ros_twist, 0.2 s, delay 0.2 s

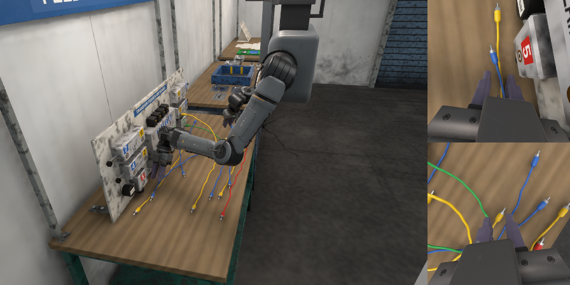R 311 -264 121, 30 -36 -88, -76 -65 0, 26. L 550 263 76, 17 47 -87, 94 -33 0, 29. Base. Camera 37 1250 871, 20 -85 -49, -97 -22 -2

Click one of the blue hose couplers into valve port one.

right_twist: {linear: {x: 0.000, y: 0.000, z: 0.000}, angular: {x: 0.00, y: 0.00, z: 0.00}}
right_gripper: {position: 0.026}
left_twist: {linear: {x: 0.000, y: 0.000, z: 0.000}, angular: {x: 0.00, y: 0.00, z: 0.00}}
left_gripper: {position: 0.029}
cmd_vel: {linear: {x: 0.000, y: 0.000}, angular: {z: 0.00}}
